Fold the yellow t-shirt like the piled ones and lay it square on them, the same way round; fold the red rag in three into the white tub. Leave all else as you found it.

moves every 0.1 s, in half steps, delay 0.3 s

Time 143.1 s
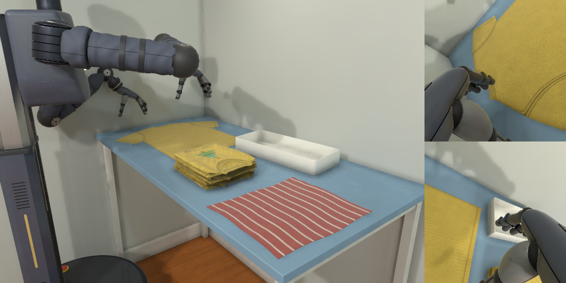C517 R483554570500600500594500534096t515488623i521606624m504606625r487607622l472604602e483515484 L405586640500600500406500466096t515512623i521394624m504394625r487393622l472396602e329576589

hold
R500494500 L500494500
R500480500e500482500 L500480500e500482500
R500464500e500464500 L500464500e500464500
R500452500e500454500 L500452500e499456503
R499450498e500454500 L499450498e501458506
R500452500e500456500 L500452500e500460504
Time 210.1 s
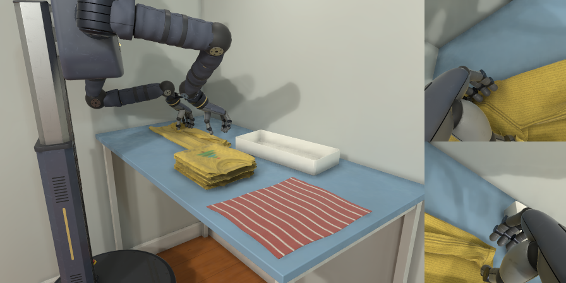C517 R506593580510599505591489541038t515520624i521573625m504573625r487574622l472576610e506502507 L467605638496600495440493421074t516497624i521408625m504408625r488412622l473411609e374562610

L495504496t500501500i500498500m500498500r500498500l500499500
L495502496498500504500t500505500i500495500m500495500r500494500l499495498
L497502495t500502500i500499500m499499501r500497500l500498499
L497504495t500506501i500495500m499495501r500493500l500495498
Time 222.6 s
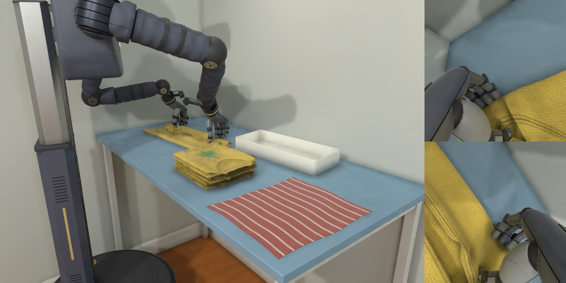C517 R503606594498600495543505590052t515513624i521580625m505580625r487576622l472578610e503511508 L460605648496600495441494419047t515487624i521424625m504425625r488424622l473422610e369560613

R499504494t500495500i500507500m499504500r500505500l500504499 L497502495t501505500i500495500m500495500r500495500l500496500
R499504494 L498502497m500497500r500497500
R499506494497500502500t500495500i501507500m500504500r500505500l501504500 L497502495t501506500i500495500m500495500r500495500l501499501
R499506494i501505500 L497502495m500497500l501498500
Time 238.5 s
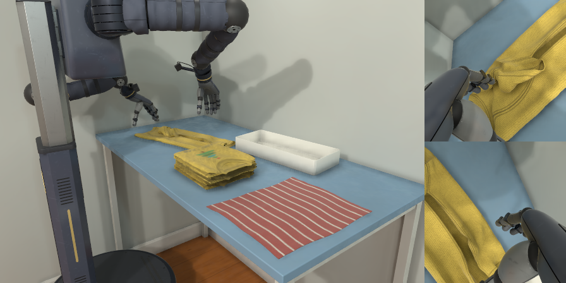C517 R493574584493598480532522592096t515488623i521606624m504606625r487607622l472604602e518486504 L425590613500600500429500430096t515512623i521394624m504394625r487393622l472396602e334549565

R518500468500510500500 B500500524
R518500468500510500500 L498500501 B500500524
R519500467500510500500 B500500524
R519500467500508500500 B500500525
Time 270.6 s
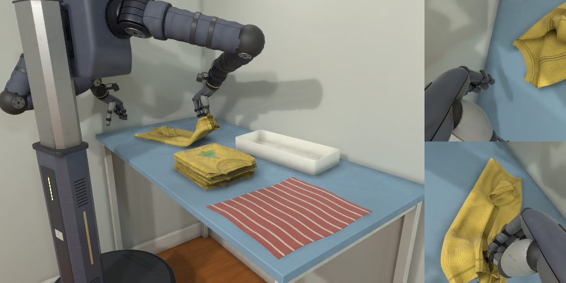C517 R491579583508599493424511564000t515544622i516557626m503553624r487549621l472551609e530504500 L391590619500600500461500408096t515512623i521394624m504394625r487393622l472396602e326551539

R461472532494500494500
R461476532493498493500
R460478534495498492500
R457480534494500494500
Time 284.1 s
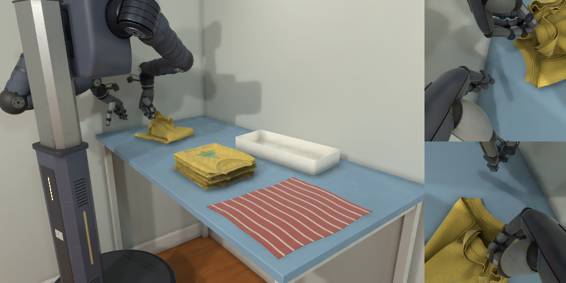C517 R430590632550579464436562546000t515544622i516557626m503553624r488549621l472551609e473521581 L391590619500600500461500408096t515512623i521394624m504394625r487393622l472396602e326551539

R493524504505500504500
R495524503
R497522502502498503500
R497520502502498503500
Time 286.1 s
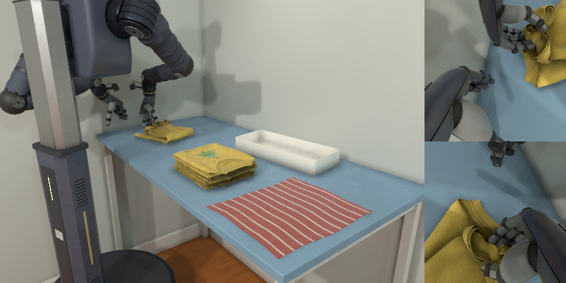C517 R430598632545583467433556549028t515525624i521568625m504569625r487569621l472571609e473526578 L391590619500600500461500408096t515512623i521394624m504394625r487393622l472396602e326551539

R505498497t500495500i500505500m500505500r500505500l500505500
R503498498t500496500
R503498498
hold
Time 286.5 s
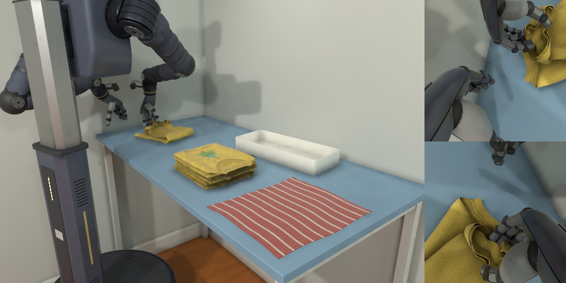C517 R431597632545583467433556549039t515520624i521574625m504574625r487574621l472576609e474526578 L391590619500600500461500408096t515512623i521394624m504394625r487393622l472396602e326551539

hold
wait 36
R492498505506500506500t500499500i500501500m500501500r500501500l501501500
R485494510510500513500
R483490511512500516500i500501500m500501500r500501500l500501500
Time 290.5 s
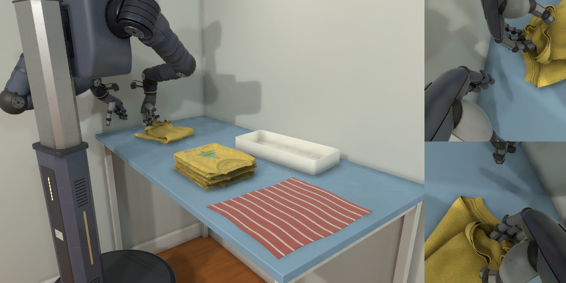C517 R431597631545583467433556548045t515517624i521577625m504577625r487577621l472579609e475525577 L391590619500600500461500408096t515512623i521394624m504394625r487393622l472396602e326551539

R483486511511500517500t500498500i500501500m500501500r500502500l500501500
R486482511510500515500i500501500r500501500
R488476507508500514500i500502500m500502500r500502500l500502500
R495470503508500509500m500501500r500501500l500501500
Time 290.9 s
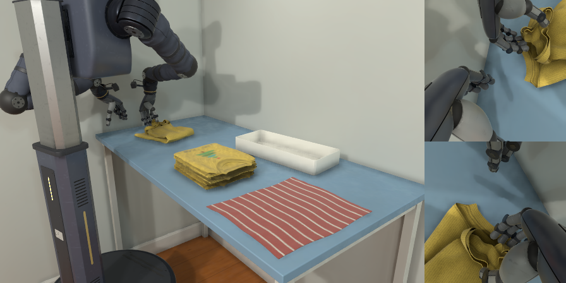C517 R428596633539588473429548552046t515516624i521577625m504578625r487578621l473580609e477526576 L391590619500600500461500408096t515512623i521394624m504394625r487393622l472396602e326551539

R502462499507500507500t500499500m500501500r500501500l500501500
R507456493505500508500m500501500l500501500e535486492
R514456489505500508500t500498500i500501500r500501500e542486488
R518458484505500508500l500501500e543488482
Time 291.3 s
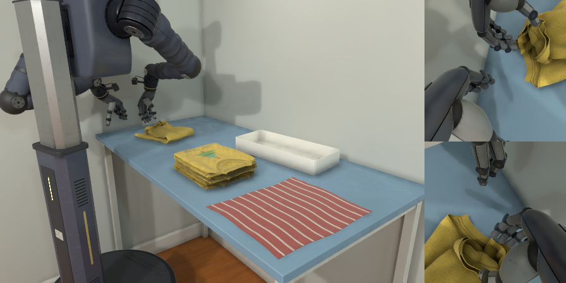C517 R426591635530593479425537554049t515515624i521579625m504579625r487580621l472582609e481527574 L391590619500600500461500408096t515512623i521394624m504394625r487393622l472396602e326551539

R523460481504502507500i500502500m500501500r500502500l500501500e543490478
R528464478504502507500l500501500
R532470475504502507500t500499500m500502500l500501500
R535474473504500507500l500501500
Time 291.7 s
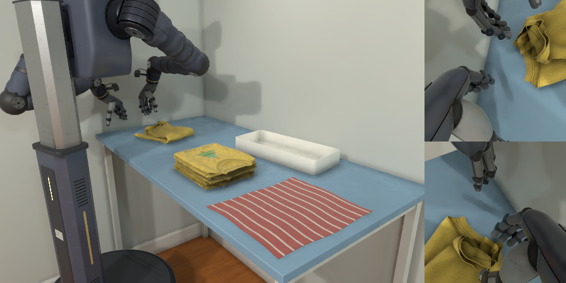C517 R428582633524596483423530556052t515513624i521580625m504580625r487580621l472583609e490524571 L391590619500600500461500408096t515512623i521394624m504394625r487393622l472396602e326551539

R537480472504500507500t500498500i500501500r500501500l500501500
R539486471504502507500
R540490470503502508500i500502500m500501500r500502500l500501500
R540492470503500508500
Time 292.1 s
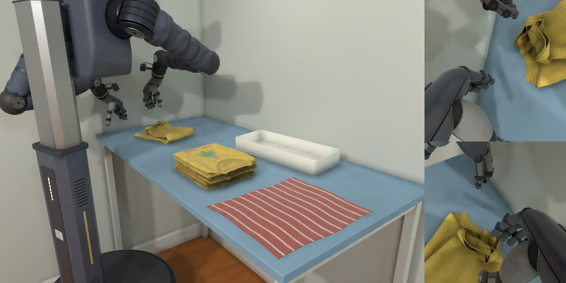C517 R435575628519597487422523558054t515512624i521581625m504582625r487582621l472584609e499523564 L391590619500600500461500408096t515512623i521394624m504394625r487393622l472396602e326551539

R540496470503500505500t500499500m500502500l500501500
R539498471505502504500
R535500473503502505500
R523500484502500503500
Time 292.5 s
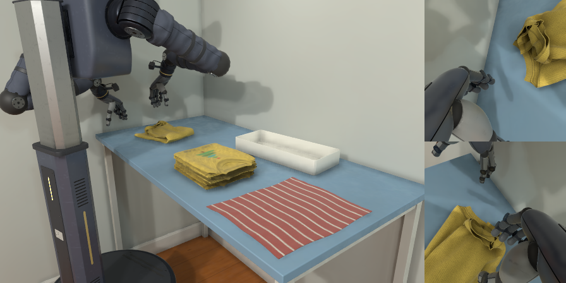C517 R443572622514599490421517559057t515511624i521583625m504583625r487584621l472585609e508523554 L391590619500600500461500408096t515512623i521394624m504394625r487393622l472396602e326551539

hold
hold
hold
hold
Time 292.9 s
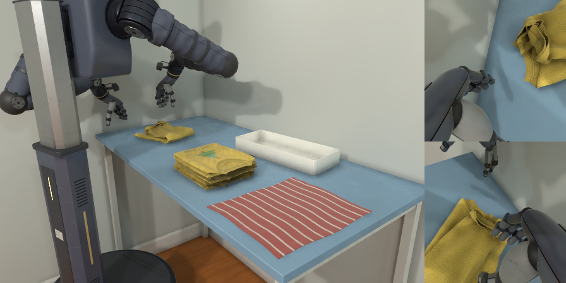C517 R450572616511599493421513560058t514510624i521583625m504584625r487584621l472586609e514524545 L391590619500600500461500408096t515512623i521394624m504394625r487393622l472396602e326551539

hold
hold
hold
hold
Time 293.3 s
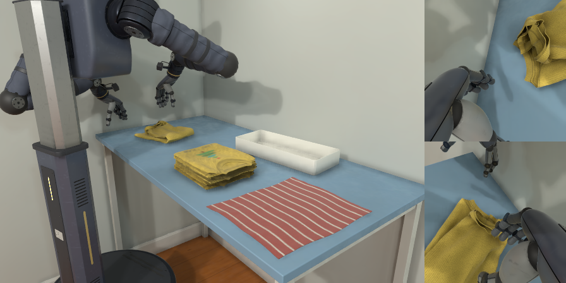C517 R450572617511599493421513560058t514510624i521583625m504584625r487584621l472586609e514524545 L391590619500600500461500408096t515512623i521394624m504394625r487393622l472396602e326551539

R514502489499500503500t501499500i500501500r500501500l501501500
R531504478501500506500t501498500i500502500m500501500r500502500l501502500
R536506475503502505500t500498500
R532506475503502505500m500501500l500501500
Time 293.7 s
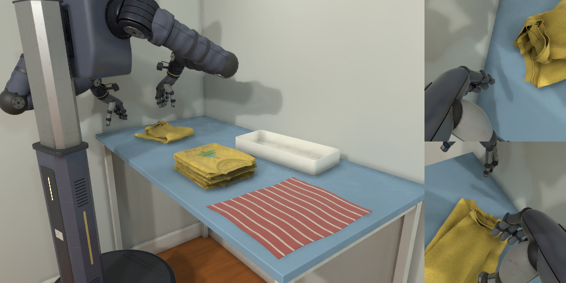C517 R450572616510599493421513560058t515510624i521583625m504584625r487584621l472586609e514524545 L391590619500600500461500408096t515512623i521394624m504394625r487393622l472396602e326551539

R530506479503500505500t500499500
R528506480502500503500t500499500i500501500m500501500r500501500l500501500
R523506481502500503500t500499500
R523504484502500503500t500498500i500502500m500502500r500502500l500501500
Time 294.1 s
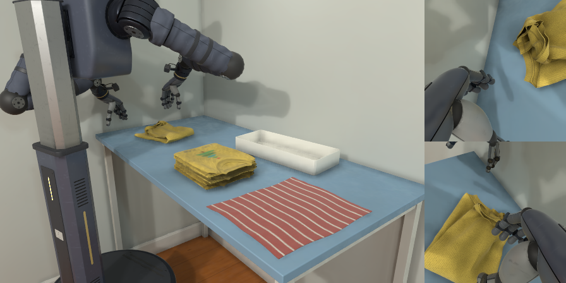C517 R457573611506600495421508561061t515509624i521585625m504585625r487586621l473588609e518524536 L391590619500600500461500408096t515512623i521394624m504394625r487393622l472396602e326551539

R521504485502502503500t500499500
R518504487
R511504491501500502500
R503500498
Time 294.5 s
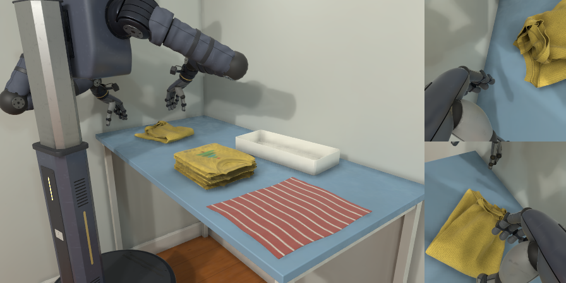C517 R463574607504600497421505561064t515507624i521586625m504586625r487587621l473589609e521523529 L391590619500600500461500408096t515512623i521394624m504394625r487393622l472396602e326551539

hold
hold
hold
hold
hold
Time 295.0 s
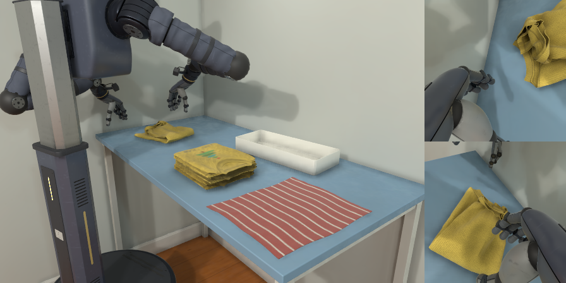C517 R464575606502600497421503561065t515507624i521587625m504587625r487588621l472590609e522523525 L391590619500600500461500408096t515512623i521394624m504394625r487393622l472396602e326551539

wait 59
R501500502t500501500i500499500m500499500r500499500l500499500 L502498499500502500500t500495502i500505502m500505500r500505500l500503502e493500507
Rr500498500l500498500 L503498498t500494502i500507502e484500517
R502500503t500506500i499497500 L508496497500506500500i500506501m500505500l500504502e482502523
R506498506t500501500i500499500 L510494496500508500500t500495501i500502500m500499500r500504500l500504502e479504527
R508498509t500505500i500497500m500498500 L514490496500510500500t500487502i500505501m500501500e480504532
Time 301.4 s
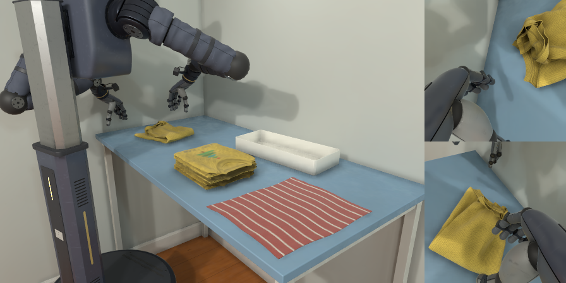C517 R465575606502600497421504561064t515507624i521587625m504587625r487587621l473588609e522523525 L391589619500600500460500408096t515510624i521396625m504397625r487396622l472397603e325551539

R511498510501498502500t500499500i500499500m501500500r500499500l500499500 L519488493500514500500t500497500i500503500m500505500r500504500l501500500e483506534
R511500510m500498500 L524488492500518500500t500498500i500503500m500503500l501501501e490508532
R511500510r500498500l500499500 L527486490498520501500t500504498i500499499m500502500l501500500e496510531
R513498513501498502500 L530484488498522501500t500499500i499500500m500501500r500502500l500503501e503512531
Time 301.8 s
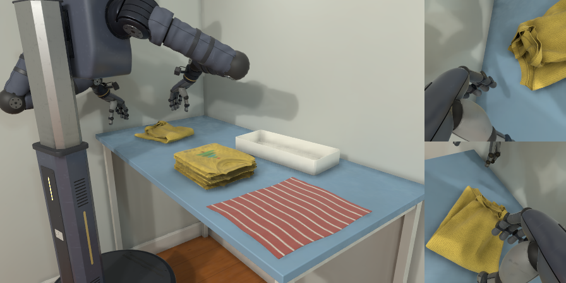C517 R466574607502600498421503561059t515511624i521584625m504585625r487586621l473587609e522523526 L394588618500600500454500411084t515499626i521403626m504399625r487401622l472402605e321552545

R515498512t500501500i500499500l500499500 L535484488500524500500t500490501i500505501m500504500r500503500l500502501e505514535
R515500512503498501500t500501500m500499500 L540484485500526500500t499500500i500501500m500501500e510518539
R513502513503498501500r500499500l500499500 L543484482500528500500t500493500i500504500m500501500r500503500l499501500
R513502513501498502500t500505500i500497500m500498500 L546486483498530501500t500504499i500499499m500503500
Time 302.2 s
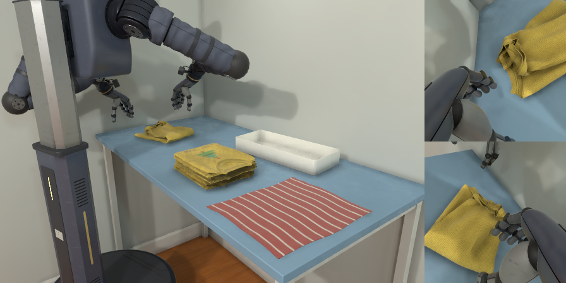C517 R469574610501600498420502560059t515510624i521584625m504584625r487584621l473586609e522522527 L400585615499600500441499420082t515500625i521404626m504403625r487403622l473405607e320554552

R514502515501498502500t500501500i500499500m501500500r500499500l500499500 L550486483498532501500t500499500i500501500m500502500r500503500l500502501
R513504513501498502500t500505500i500497500m500498500 L554486481500532500500t500489500i500506501m500506500
R512506511501498502500t500501500i500499500m500499500r500499500l500499500 L556488480500534500500t500499499i500504500r500503500l500502501
R511508510502498503500t500499500 L557490479498536501500t500503499i500499500m499500500
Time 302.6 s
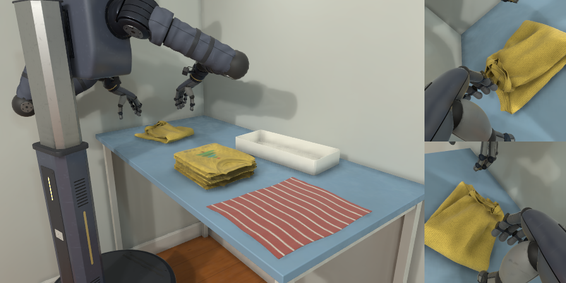C517 R472574613500600500419500559055t515513624i521582625m504583625r487583621l473585609e521522528 L410582612498600500425499434075t515496625i521407626m504406625r488407622l472407607e323558561

R510508508t500498500m500499500r500498500l500499500 L557492479498536501500t500499500i500501500m500503500r500503500l500502501
R510510508501498502500t500499500 L559494477498536501500t500501500i500501500m500502500
R507510507501496502500t500501500l500499500 L559498477498538501500t500496500i500500499m500501500r500503500l500502501
R504512507502498503500t500501500m500499500e498500504 L559500477500538500500t500488499i500504500m500503500
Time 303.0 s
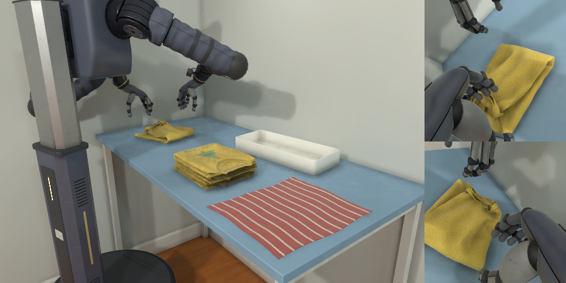C517 R474576615498600501418498558053t515514624i521580625m504582625r487582621l473584609e521523529 L422579607497600500410498456071t515495625i521410626m504409625r488410622l472408608e332563571

R504512507502498503500r500499500l500499500 L556500480500536500500t500499500i500503500m500503500r500503500l500503500
R505514504t500505500i500497500m500498500 L554502481498536501500t500499500i500502500
R504516502501498502500t500501500i500499500m500499500r500499500l500499500 L551506480498536501500t500498500i500504500m500504500r500502500l500502500e542500549
R502514503504498502500t500504500i500497500m500498500r500499500 L548508482500536500500t500501500i500498500m500501500l500501500e536496551
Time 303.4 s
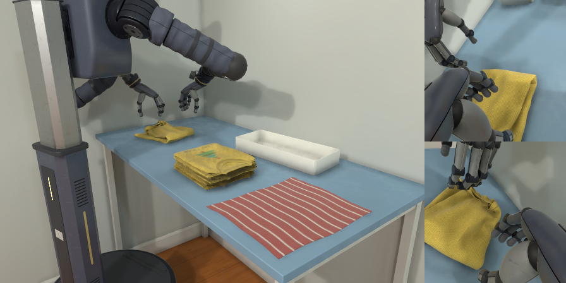C517 R475578617496600502417496556052t515514624i521580625m504581625r487581621l473582609e520524530 L435579602496600501401497483059t515486625i521413626m504412625r488413622l472410609e342565582

R499514503504496502500t500500499i500499500m500499500r500499500l500499500 L542510484500534500500t500496500i500501500m500501500r500503500l500502500e532494551
R498516501t500499500r500499500 L538512486497534499500t500502500i500502500m500502500e532492544
R500514500501498502500t500499500m500499500r500498500l500499500 L534514486497532499500t500500499i500502500m500503500r500503500l500502500e529492536
R499514498501498502500r500499500 L529514486498530501500t500501500i500504500m500503500l500502500e527488540
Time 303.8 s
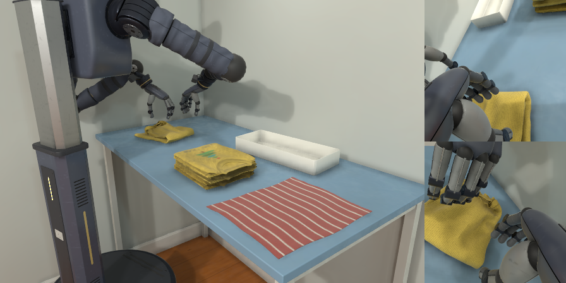C517 R476581618495600504416494555047t515517624i521578625m504579625r487580621l473581609e519525530 L446580598496600502401495511057t515487625i521415626m504416625r488415622l472414609e352565592

R499514498501498502500r500499500l500499500 L526516489500528500500t500496500i500501500m500501500r500503500l500503500e522484547
R497514499501498502500i500499500m500499500 L522516491500526500500t500499500i500502500m500502500r500502500
R498512501i500499500r500499500l500499500 L517516494499524498500t500497500r500503500l500502500
R499512498501498502500t500505500i500498500m500498500l500499500 L515514493497522499500t500490499i500506499m500504499
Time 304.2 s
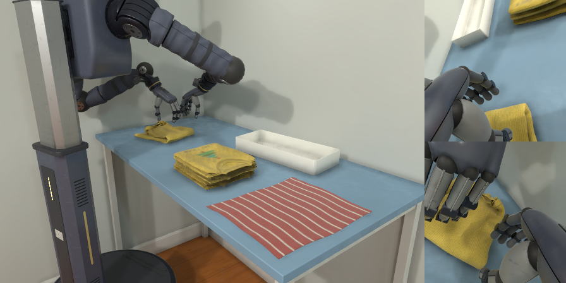C517 R476585618493600504415492553047t515516624i521578625m504578625r487578621l472581609e518527530 L453583595495600503406495534054t515487624i521418626m504418626r488418622l472416609e359563601

R499510498t500502500r500498500l500499500 L510514494498520501500t499500500i500501500m500501500r500503500l500502500
R499510498t500504500i500498500l500499500 L510512496500518500500t500495499i500504499m500503499l500502500
R497508499t500499500i500499500l500499500 L508510497500516500500t500502500i500503500m500503500r500502500l500503500
R497506499501500502500l500499500 L503508498500512500500t500497500i500502500m500501500
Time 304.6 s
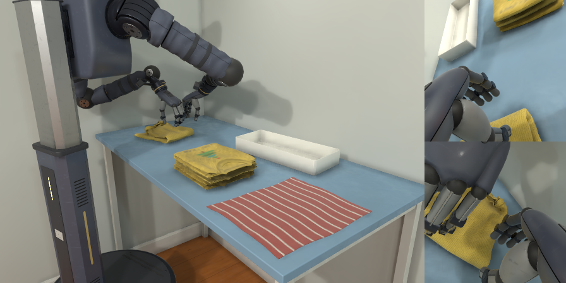C517 R475588618492600505415491552043t515518624i521576625m504576625r487578621l472579609e517529530 L456587594496600503414495550044t515480624i521421625m504421625r488421622l472419609e363561607

R499504498t500499500 L502508499500508500500t501493499i500503500m500501500
R499504498 L502506499500506500500t500501500i501500500m500499500
Li500501500m500501500
R500500500500498500500 L500500500500502500500
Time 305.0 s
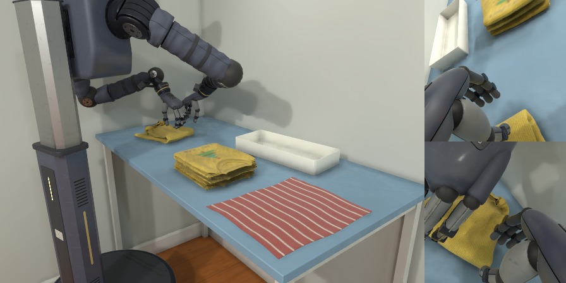C517 R475589618491599505415490552042t515518624i521575625m504576625r487576621l472578609e517530530 L458589593496600503420495559041t515480624i521424625m504423625r488423622l472422609e366560609

R500500500 L500500500
hold
hold
R500502500 L500502500
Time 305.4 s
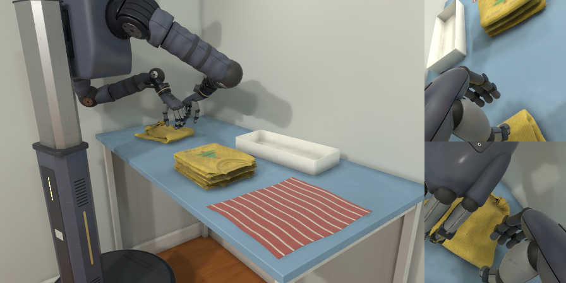C517 R475590618491599505415490551042t515518624i521575625m504576625r487576621l472578609e516530530 L458590593496600503421495562041t515481624i521425625m504424625r488423622l472422609e367560609

R500504500 L500504500
R500508500 L500508500
R500510500 L498512501
R498514501 L499514503
R498516501 L499516503
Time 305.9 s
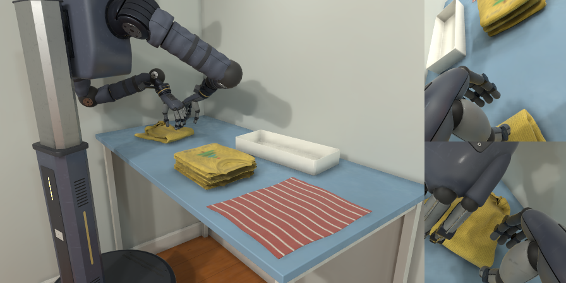C517 R475590618491599505414490551042t515518624i521575625m504576625r487576621l472578609e516530530 L458590593496600503421495562042t515481624i521425625m504424625r488423622l472422609e367560609

R500520500 L501520502
R501522502 L501522502
R500522500 L501522502
R500522500 L500522500
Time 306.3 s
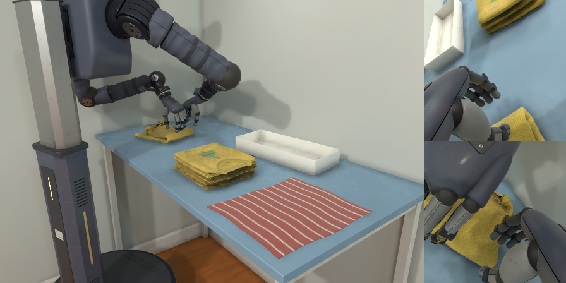C517 R475594618491599505414490551042t515518624i521575625m504576625r487576621l472578609e515531530 L458594593496600503421495561042t515481624i521425625m504424625r488423622l472422609e366560609

R500522500 L498522501
R498522501 L499522503
R500520500 L501520502
R500518500 L500518500
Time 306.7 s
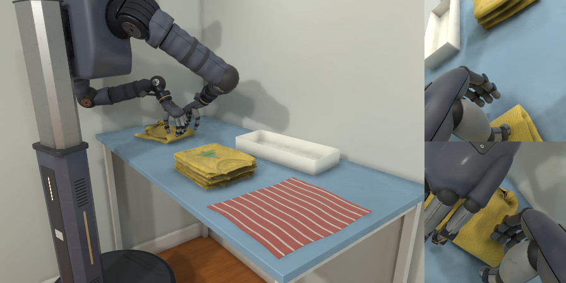C517 R475599618491599505415489551042t515518624i521575625m504576625r487576621l472578609e514533531 L458599594496600503421495562042t515481624i521425625m504424625r488423622l472422609e366560608

R500514500 L500514500
R500512500 L500512500
R500508500 L500508500
R500504500 L500506500t500501500
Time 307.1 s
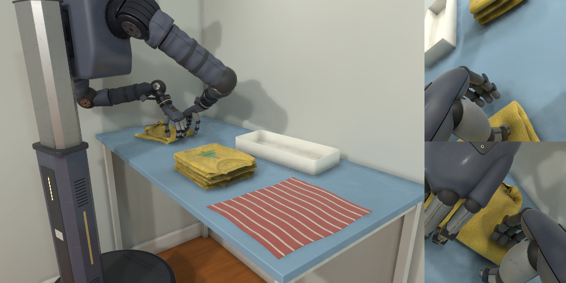C517 R475603618491599505415490551042t515518624i521575625m504576625r487576621l472578609e512535531 L458603594496600503421495562042t515481624i521425625m504424625r488423622l472422609e365561607

R500502500
Lt500501501
hold
hold
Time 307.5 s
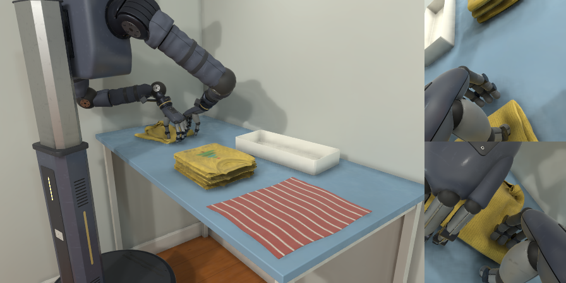C517 R475604618491599505415489551042t515518624i521575625m504576625r487576621l472578609e511536531 L458604594496600503421494561042t515481624i521425625m504424625r488423622l472422609e365561607

hold
R500502500m500499500
R500506500 L498504501
R498508501
R498508501
R500508500 L500502500t501501499
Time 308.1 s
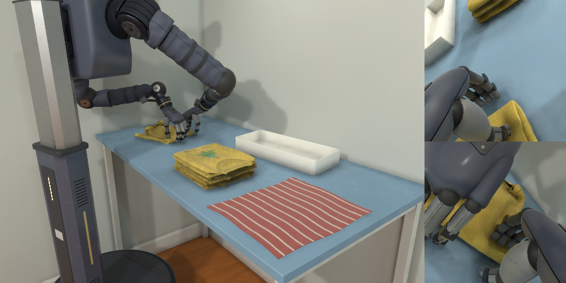C517 R475605618491599505415490551042t515518624i521575625m504575625r487576621l472578609e511536531 L458604594496600503421495561042t515482625i521425625m504424625r488423622l472422609e365561607

R500508500 L500504500
R500508500m500501500 L500504500
L500504500
hold
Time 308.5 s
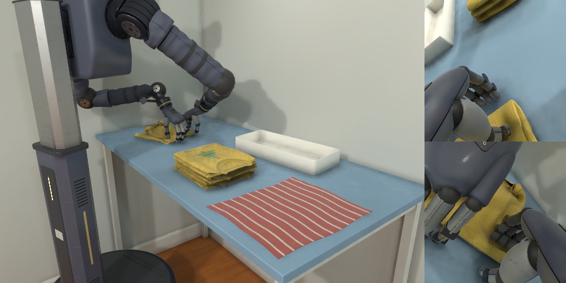C517 R475606618491599506414489551042t515518624i521575625m504575625r487576621l472578609e510537532 L458605594496600503421495561042t515482624i521425625m504424625r488423622l472422609e365561607

L501504502
Rm500502501 Lt501500501
L498504501
hold
Ri501501500
Rt500502500i500499500m500500501r500498500l500498500 Lt500498500i500501500m500502500r500502500l500502500
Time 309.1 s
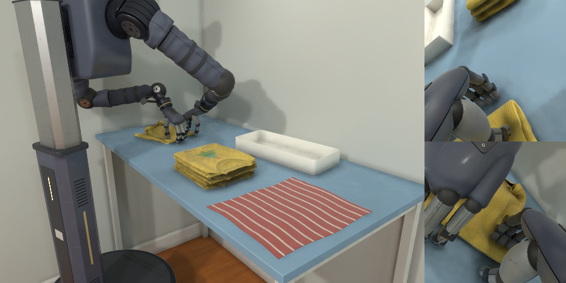C517 R475606618491599506415489551042t515518624i521575625m504575625r487576621l472578609e510537532 L458605594496600504421494561043t515482624i521425625m504424625r488423622l472422609e365561607

R500508500t500504500r500494500l500494500 Lt500496500i500502500m500501500r500506500l500506500
Rt500501500m500499500r500499500l500498500 L498504504t500498500r500502500l500502500
R498506501500502500500t500503500i500499500r500495500l500496500 Lt501496499r500505500l500504500
Rt501509499i500495500m500498500l500497500 L498504504500500500500t501490498i500505499m500503499l500503500
R500508500t499500500i500500501m500500501r500497500l500498500 Lt500497500i500503500m500504500r500501500l500501500
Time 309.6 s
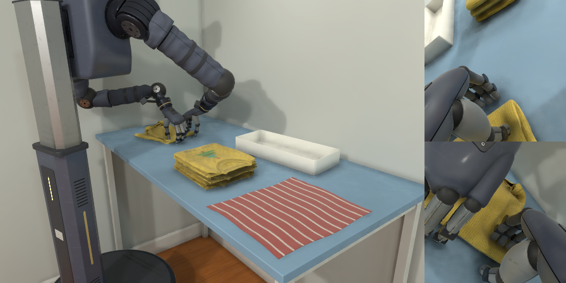C517 R475606618491599506415489551038t515521624i521574625m504574625r487573621l472574609e510537532 L458605594496600504421494561040t515481624i521426625m504425625r488427622l472426609e365561606

R498506501t500507499i500496500m500499501r500497500l500497500 L497504502t501494499i500503499m500501500r500502500l500502500
R498506501500500500500t499499500i500499500m500500501r500499500l500499500 L497504502500500500500t500501501i500499501m500500501r500501500l501500500
Rt500502500i500498500r500497500l500497500 L498504504501500502500t501500500i500500501r500504500l500503500
R500508500t501509498i500494499m500499500r500497500l500497500 Lt501491499i500505500m500503500
